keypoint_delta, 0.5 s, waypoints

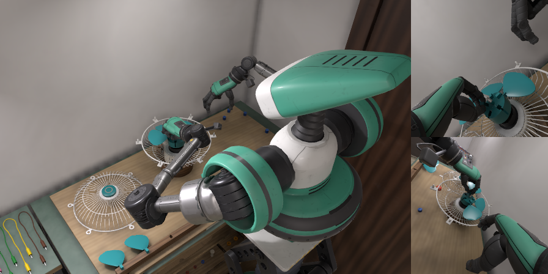R 91 926 1214, -1 100 -1, -99 -1 -17, 78, tips 15 0 124, 23 93 125, 6 93 125, -10 40 65, -22 39 59. L -93 961 1079, -33 89 30, 51 44 -74, 0, tips 15 -39 124, 23 -55 126, 6 -51 124, -10 -43 56, -22 -42 51. Base. Camera 1159, 2 67 75, 100 -4 0

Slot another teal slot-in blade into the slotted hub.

R500500500504500501495500500t500500500m500500500r500500499l500500500 L470492536547517444545529447t503489497i498510496m500501500r500501500l501500500 B500500500
